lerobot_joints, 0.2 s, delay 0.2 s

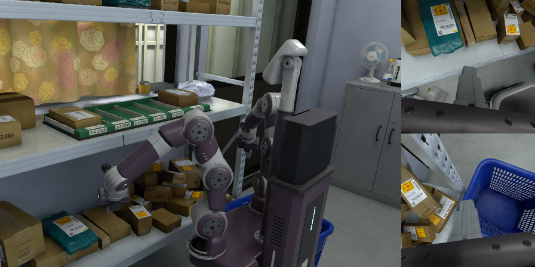R joints 35 -5 10 125 -38 27 -118, 322 -450 305, 21 -49 -85, -92 -40 0, 0. L joints 51 -3 16 120 -128 -51 -114, 364 345 302, 56 -28 -78, -46 -89 -1, 0. Torso joints 306. Base. Camera -564 1040 956, 60 -74 -31, -76 -64 7
{"right_j1.pos": 35.4, "right_j2.pos": -5.0, "right_j3.pos": 9.8, "right_j4.pos": 125.3, "right_j5.pos": -37.7, "right_j6.pos": 26.6, "right_j7.pos": -118.5, "right_grip.pos": 0, "left_j1.pos": 50.9, "left_j2.pos": -3.3, "left_j3.pos": 16.2, "left_j4.pos": 119.9, "left_j5.pos": -127.9, "left_j6.pos": -50.9, "left_j7.pos": -114.1, "left_grip.pos": 0, "t1.pos": 305.7, "forward.pos": 0.0, "left.pos": 0.0, "turn_left.pos": 0.0}

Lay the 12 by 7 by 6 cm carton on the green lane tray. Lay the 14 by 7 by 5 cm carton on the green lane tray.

{"right_j1.pos": 35.5, "right_j2.pos": -5.5, "right_j3.pos": 9.9, "right_j4.pos": 124.6, "right_j5.pos": -36.3, "right_j6.pos": 27.5, "right_j7.pos": -120.1, "right_grip.pos": 0, "left_j1.pos": 50.9, "left_j2.pos": -3.2, "left_j3.pos": 14.9, "left_j4.pos": 120.2, "left_j5.pos": -128.5, "left_j6.pos": -51.5, "left_j7.pos": -113.2, "left_grip.pos": 0, "t1.pos": 263.5, "forward.pos": 0.0, "left.pos": 0.0, "turn_left.pos": 0.0}
